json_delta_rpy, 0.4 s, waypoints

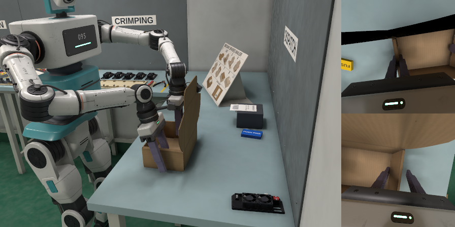R 545 -180 25, 26 2 -97, 7 -100 0, 60. L 522 48 35, 0 0 -100, 7 -100 0, 9. Base. Camera 883 -972 564, -34 86 -38, 94 34 -5

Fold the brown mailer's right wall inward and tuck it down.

{"right": {"position": {"x": -9.0, "y": -6.8, "z": 29.2}, "rotation": {"roll": -7.5, "pitch": 3.2, "yaw": 13.0}}, "left": {"position": {"x": 0.3, "y": -0.5, "z": -7.1}, "rotation": {"roll": 0.1, "pitch": 0.1, "yaw": 0.1}, "grip": 0.00}, "base": {"forward": 0.1, "left": 0.1, "turn_left": 0.0}}
